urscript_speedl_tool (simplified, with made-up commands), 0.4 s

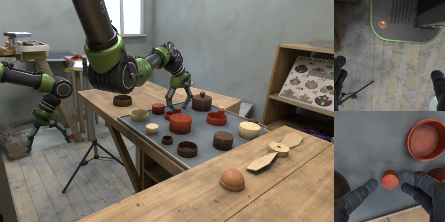R 67 360 961, 0 100 0, -93 0 -36, 35, tips 0 -27 145, 12 26 146, -12 25 147. L -449 497 838, 0 100 0, -78 0 -62, 126, tips 0 75 145, 12 -74 147, -12 -74 147. Base. Camera 1196, 2 37 93, 100 -4 0

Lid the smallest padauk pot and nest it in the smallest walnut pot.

right: speedl(in_tool([-0.002, -0.001, 0.006, 0.00, 0.00, 0.00]), a=5)
right: rq_move(199)
right: set_thumb([0.000, 0.009, 0.001])
right: set_index([0.000, -0.010, 0.003])
right: set_middle([0.000, -0.013, 0.000])
left: speedl(in_tool([0.000, 0.000, 0.000, 0.00, 0.00, 0.00]), a=5)
left: rq_move(0)
left: set_thumb([0.000, 0.000, 0.000])
left: set_index([0.000, 0.000, 0.000])
left: set_middle([0.000, 0.000, 0.000])
set_base([0.000, 0.000, 0.000])
